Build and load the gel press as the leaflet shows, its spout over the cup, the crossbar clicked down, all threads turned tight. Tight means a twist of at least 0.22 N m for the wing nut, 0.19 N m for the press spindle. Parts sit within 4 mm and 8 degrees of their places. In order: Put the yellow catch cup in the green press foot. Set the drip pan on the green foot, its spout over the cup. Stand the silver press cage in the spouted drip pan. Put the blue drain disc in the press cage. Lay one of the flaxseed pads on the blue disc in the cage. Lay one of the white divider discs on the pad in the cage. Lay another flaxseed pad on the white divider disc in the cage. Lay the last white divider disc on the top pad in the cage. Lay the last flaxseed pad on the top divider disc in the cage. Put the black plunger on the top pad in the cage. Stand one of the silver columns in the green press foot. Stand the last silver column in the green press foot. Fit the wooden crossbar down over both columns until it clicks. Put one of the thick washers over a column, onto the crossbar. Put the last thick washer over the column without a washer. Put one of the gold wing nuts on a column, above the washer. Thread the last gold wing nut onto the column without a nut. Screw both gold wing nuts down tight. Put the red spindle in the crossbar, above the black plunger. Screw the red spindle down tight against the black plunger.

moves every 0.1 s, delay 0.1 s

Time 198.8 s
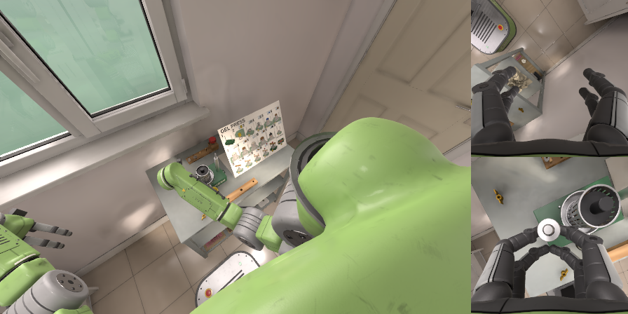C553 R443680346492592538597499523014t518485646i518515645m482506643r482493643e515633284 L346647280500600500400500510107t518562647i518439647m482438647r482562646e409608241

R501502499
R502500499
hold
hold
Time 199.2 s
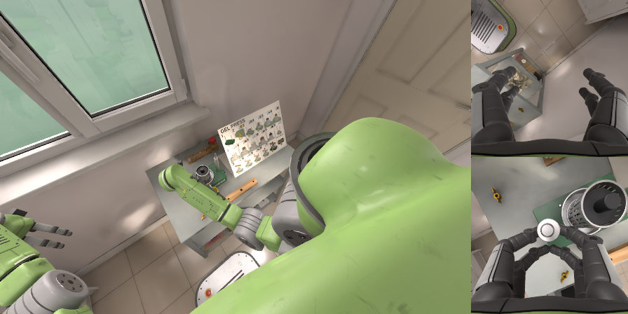C553 R443681346491592538597499524014t518485646i518515645m482506643r482493643e515633283 L346647280500600500400500510107t518562647i518439647m482438647r482562646e409608241

Rt500506498i500492497m500498499r500502499
R501498500t500502500i500497500m500499500r500501500
Rt500499500i500501500m500501500r500499500
R501497500t500499500i500501500
Rt500498499i500502499m500502500r500498500
Rt500498499i500502499m500503500r500497500
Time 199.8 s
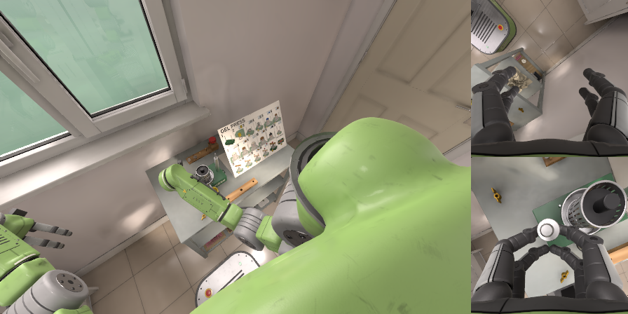C553 R443681346491592538597499524018t518483646i518517646m482508643r482492643e515633284 L346647280500600500400500510107t518562647i518439647m482438647r482562646e409608241

Rt500495500i500505500m500508501r500492501
Rm500511502r500490502
Rt500498501i500503501m500510503r500491503
R502491499t500494500i500507501m500512502r500488502
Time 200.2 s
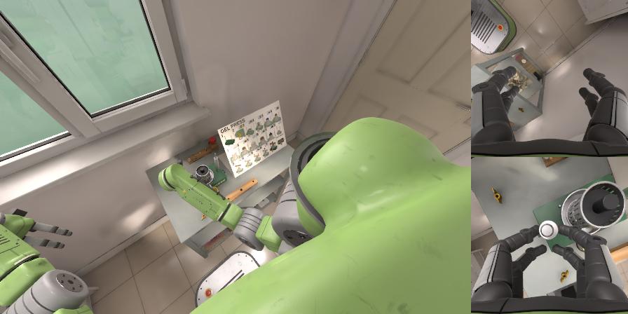C553 R443681346491592538597499523027t518478646i518521646m482517645r482483645e515633284 L346647280500600500400500510107t518562647i518439647m482438647r482562646e409608241

R502479499t500489501i500512501m500515502r500485502
R501462500t500489500i500512501m500514501r500486501
R502449500500501500500
R509445500500505500500i500504500
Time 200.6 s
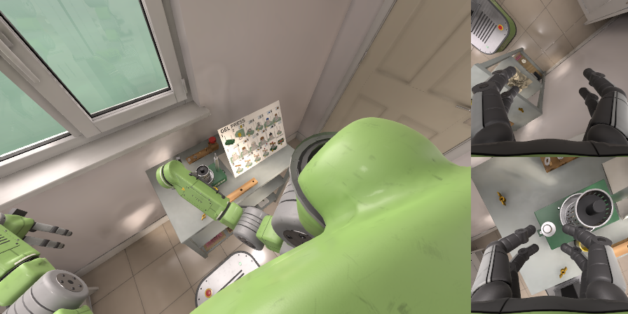C553 R443667346491592538597500523049t518467646i518533647m482532647r482468647e513629284 L346647280500600500400500510107t518562647i518439647m482438647r482562646e409608241

R518449501499509500500
R530463502495515499500
R539479503490520499500
R544502504487522499500
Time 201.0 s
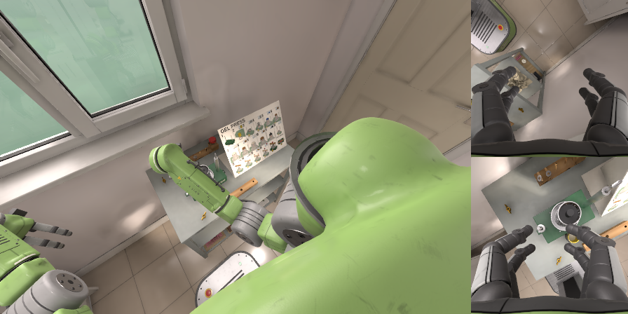C553 R452652346497594535600500508051t518467646i518534647m482534647r482466646e514623286 L346647280500600500400500510107t518562647i518439647m482438647r482562646e409608241

R546521505486523500500
R547536505485524501500
R548542505486524503500
R549545504486524504500
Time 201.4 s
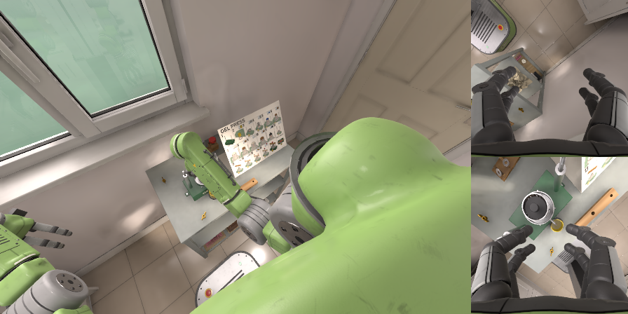C553 R470661348503599516597500476051t518467646i518534647m482534647r482466646e520626286 L346647280500600500400500510107t518562647i518439647m482438647r482562646e409608241

R550546503487524505500
R549546503492524504500
R549545503497524501500
R547543502500524500500
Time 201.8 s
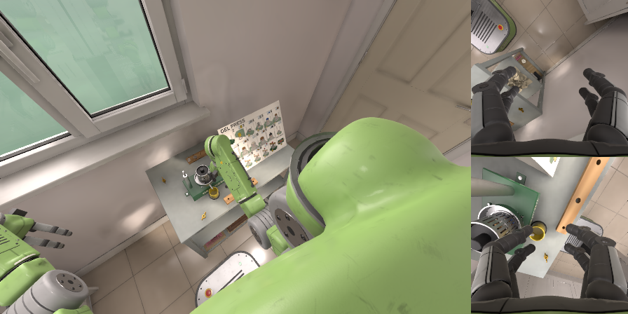C553 R490681349500600500583500444051t518467646i518534647m482534647r482466646e528633282 L346647280500600500400500510107t518562647i518439647m482438647r482562646e409608241

R544541502501523500500
R536534501501518499500
R527525501500513499500
R515513501500507499500
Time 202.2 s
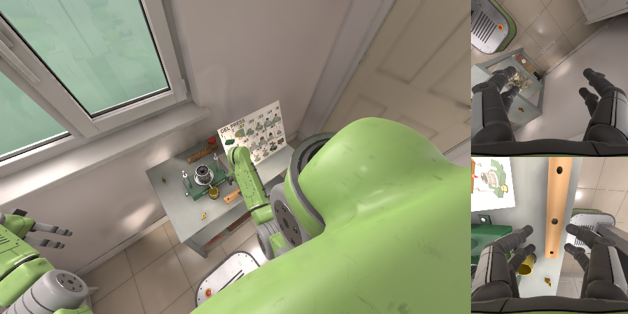C553 R506696350500600500563500423051t518467646i518534647m482534647r482466646e531638277 L346647280500600500400500510107t518562647i518439647m482438647r482562646e408608241

R506505500
R501500500501500500500
hold
R501499499
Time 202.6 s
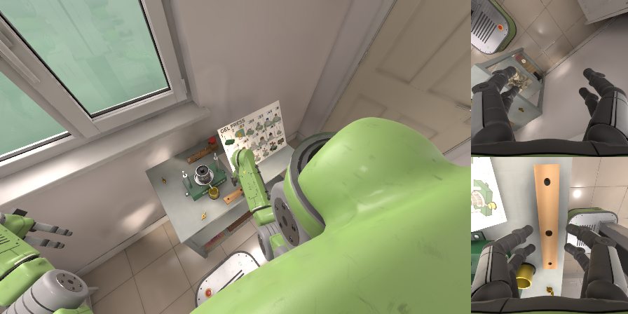C553 R508699350500600500560500420051t518467646i518534647m482534647r482466646e531638277 L346647280500600500400500510107t518562647i518439647m482438647r482562646e408608241

hold
R500503499
R499507499
R500513499
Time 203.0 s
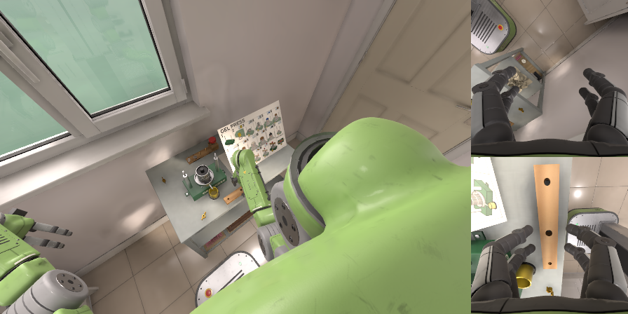C553 R508699350500600500560500420051t518467646i518534647m482534647r482466646e531638276 L346647280500600500400500510107t518562647i518439647m482438647r482562646e408608241

R500515500
R501515500
R501511500
R501506499
